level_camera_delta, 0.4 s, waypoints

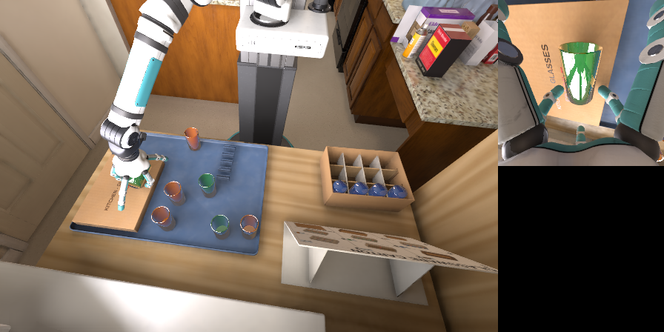R -379 685 409, -22 97 3, 46 14 -88, 158, tips 0 -118 127, 111 -36 129, 24 33 149, -69 95 129, -39 -13 149. Base. Camera 1552, 1 83 56, 100 -2 0

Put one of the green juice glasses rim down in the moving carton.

R499500494499502501500t500500500i500500500m501500498r500500499l500500498 B500500500
